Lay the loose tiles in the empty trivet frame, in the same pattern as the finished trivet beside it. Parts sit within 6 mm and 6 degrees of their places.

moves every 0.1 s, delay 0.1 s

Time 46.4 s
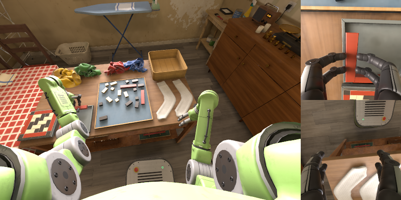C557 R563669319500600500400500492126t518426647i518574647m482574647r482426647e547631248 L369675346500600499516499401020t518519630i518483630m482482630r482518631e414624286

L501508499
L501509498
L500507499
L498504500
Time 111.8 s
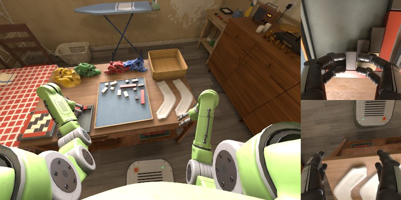C557 R563668319500600500400500492126t518426647i518574647m482574647r482426647e547629248 L369678337500600500401500483027t518523630i518479631m482479631r482522631e417628278

hold
hold
hold
L501494499t500502500i500498500m500498500r500502500
L502489499500501500500
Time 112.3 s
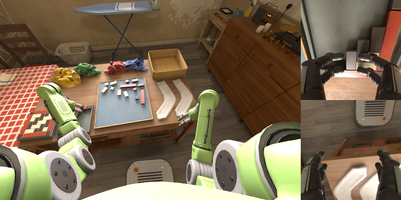C557 R563668319500600500400500492126t518426647i518574647m482574647r482426647e547629248 L369678337500600500401500483030t518523630i518477631m482477631r482523631e417628278

L508488501500505500500
L516490504501509500500
L527494508501514500500
L537497512501517500500
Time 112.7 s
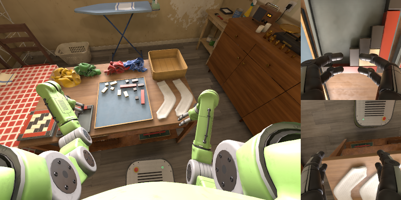C557 R563668319500600500400500492126t518426647i518574647m482574647r482426647e547629248 L372674338500600501400500490034t518525630i518475631m482475631r482525631e419628278

L544499514502518500500
L548499515502518500500
L550500515502519499500
L550499516502519499500
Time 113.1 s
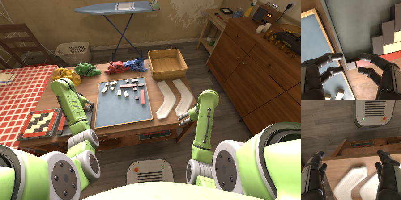C557 R563668319500600500400500492126t518426647i518574647m482574647r482426647e547629248 L390674344500600503401500516034t518525630i518475631m482475631r482525631e427631278

L550499516502519499500
L550500516501518499500
L549499516501518499500
L549499516502519498500
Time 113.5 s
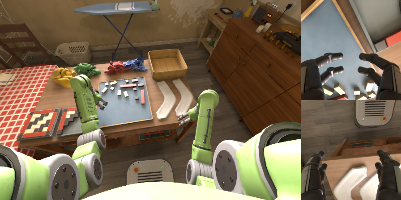C557 R563668319500600500400500492126t518426647i518574647m482574647r482426647e547629248 L411674352502600505410500543034t518525630i518475631m482475631r482525631e435632278

L550499516502519498500
L549499515502518498500
L549499516502518498500
L549500516501519498500
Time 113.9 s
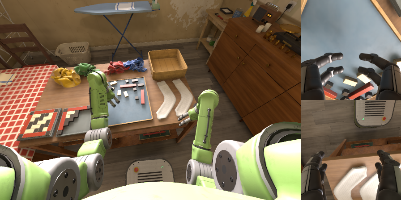C557 R563668319500600500400500492126t518426647i518574647m482574647r482426647e547629248 L433673359505600506425500566034t518525630i518475631m482475631r482525631e441631282

L549499516501519498500
L550499516502518498500
L549500515502518498500
L547500515502518498500
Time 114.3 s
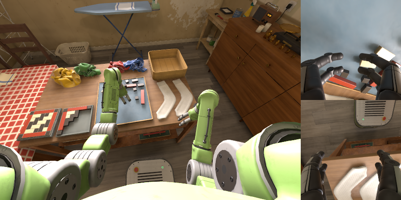C557 R563668319500600500400500492126t518426647i518574647m482574647r482426647e547629247 L454674366509599505446500584034t518525630i518475631m482475631r482525631e448628288

L541503513501518498500
L534505511501516498500
L523505508501512498500
L513504504501509498500
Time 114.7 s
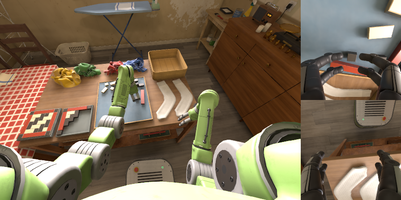C557 R563668319500600500400500492126t518426647i518574647m482574647r482426647e546629247 L472675372512599503470501595034t518525630i518475631m482475631r482525631e455624294

L505502501
hold
L499499500501500500500
hold
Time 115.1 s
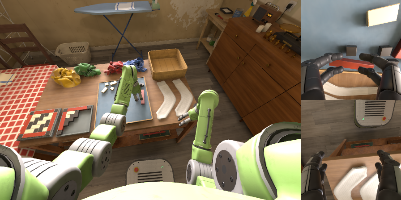C557 R563668319500600500400500492126t518426647i518574647m482574647r482426647e547629247 L476677373514599502478501598034t518525630i518475631m482475631r482525631e456622296

hold
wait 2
L499499499
L498499499
hold
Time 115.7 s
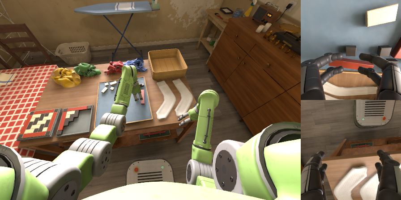C557 R563668319500600500400500492126t518426647i518574647m482574647r482426647e547629247 L476677374513599503478500598034t518525630i518475631m482475631r482525631e456623296

hold
hold
L499504498
L499508498501500500500t500498500m500501499r500499499
L499509498t500496499i500504498m500504498r500496498
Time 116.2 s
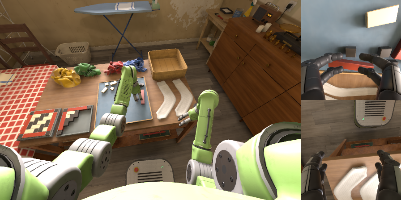C557 R563668319500600500400500492126t518426647i518574647m482574647r482426647e547629247 L475678373513599503478500598034t518525630i518475631m482475631r482525631e456623296

L500507499t500497500i500502500m500503500r500498500
L500505499t500496500i500505500m500504500r500496500
Lt500497501i500504501m500504501r500496501
L499500499i500505500m500505500r500495500
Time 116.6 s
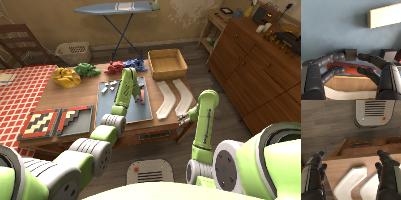C557 R563668319500600500400500492126t518426647i518574647m482574647r482426647e547629247 L475681373513599503478500598026t518521630i518479630m482479630r482522630e456624295

Lt500498500i500505500m500505500r500495500
Lt500502500i500501500m500505500r500495500
Lm500505500r500495500
Li500499500m500505500r500495500
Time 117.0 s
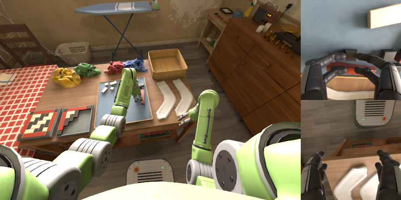C557 R563668319500600500400500492126t518426647i518574647m482574647r482426647e547629247 L475681373513599504478499598023t518520631i518482631m482485630r482516630e456624295

Lm500505500r500495500
L500499499m500505500r500495500
Lm500505500r500495500
Lm500505500r500495500
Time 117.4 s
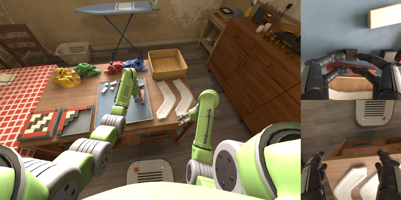C557 R563668319500600500400500492126t518426647i518574647m482574647r482426647e547629247 L475681373513599504478499598024t518521631i518481631m482490630r482510630e456624295

Lm500505500r500495500
Lt500495499i500503499m500502499r500498499
Lt500492498i500508497m500505497r500495497
Lt500493500i500505500m500502500r500497500
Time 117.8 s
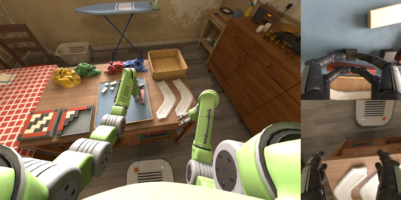C557 R563668319500600500400500492126t518426647i518574647m482574647r482426647e547629247 L475681373513599504478499598021t518519630i518482631m482494631r482507631e456624295

Lt500497500i500502499m500503499r500497499
L500499499t500495498i500506497m500506497r500494497
L500494499t500495497i500508496m500508495r500493495
L499486498t500493497i500510496m500509495r500491495
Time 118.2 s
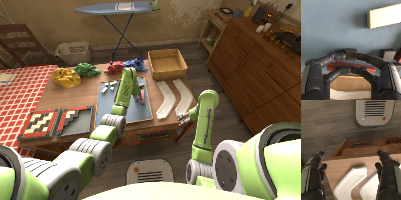C557 R563668319500600500400500492126t518426647i518574647m482574647r482426647e547629247 L475680373513599503478500598020t518517631i518481631m482494631r482506631e456624295

L492480497i500511495m500510495r500491495
L484479494t500492496i500512495r500490495
L473484490500501500500i500512494m500511494r500489494
L463493487
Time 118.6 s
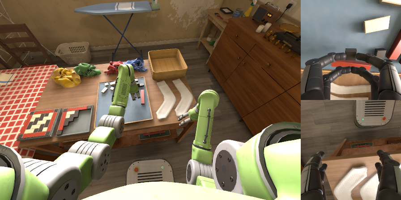C557 R563668319500600500400500492126t518426647i518574647m482574647r482426647e546629247 L471673372514599504478499598019t518517632i518482631m482495631r482506631e455624294

L456498485499501500500
L452499484499501500500
L450500483
L450500482
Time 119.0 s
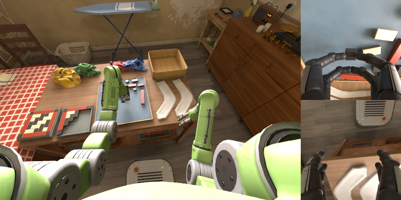C557 R563668319500600500400500492126t518426647i518574647m482574647r482426647e547629247 L452672366514599504479499598019t518517632i518482631m482495631r482506631e447626289

L451500482499501501500
L451499483
L450500483500501500500
L451500483500501500500
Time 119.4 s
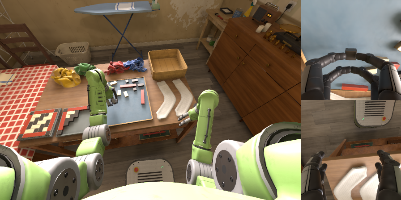C557 R563668319500600500400500492126t518426647i518574647m482574647r482426647e547629248 L431671359514599503480499598019t518517632i518482631m482495631r482506631e440628284

L451499483
L451499483499501501500
L451500483
L451499483500501501500
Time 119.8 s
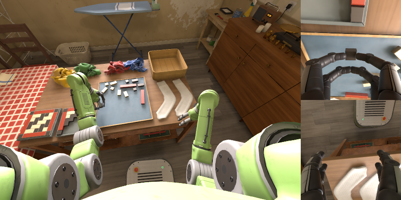C557 R563668319500600500400500492126t518426647i518574647m482574647r482426647e547629248 L410672351514599503482500598019t518517632i518482631m482495631r482506631e432627281

L450499483
L452499483500501501500
L459500485
L467501488500501500500
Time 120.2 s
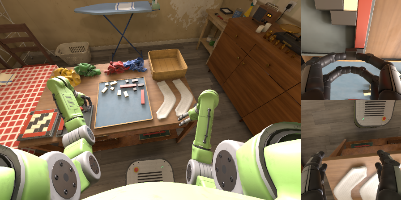C557 R563668319500600500400500492126t518426647i518574647m482574647r482426647e547629248 L389672344514599503483500599019t518517632i518482631m482495631r482506631e423625280

L477501492
L486500495
L495499497
hold
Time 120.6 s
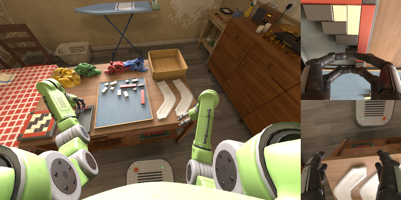C557 R563668319500600500400500492126t518426647i518574647m482574647r482426647e547629248 L380673341514599503484500599019t518517632i518482631m482495631r482506631e418623280

L501499499500500501500t500492495i500511495
hold
hold
hold
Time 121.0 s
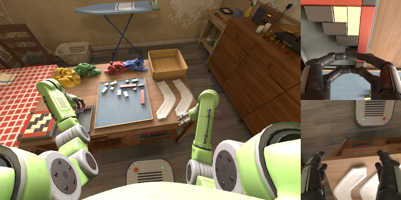C557 R563668319500600500400500492126t518426647i518574647m482574647r482426647e547629248 L380673341514599502484500599019t518517632i518482631m482495631r482506631e418623280

hold
hold
hold
L502498499
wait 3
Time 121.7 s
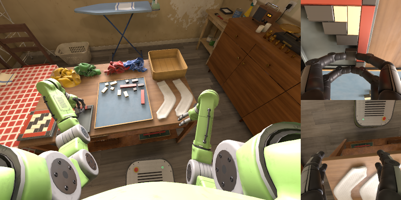C557 R563668319500600500400500492126t518426647i518574647m482574647r482426647e547629248 L380672341514599502484500599019t518517632i518482632m482495631r482506631e418623279

L501501500
L501503500499501500500
L501505500
L500507500
L500507499
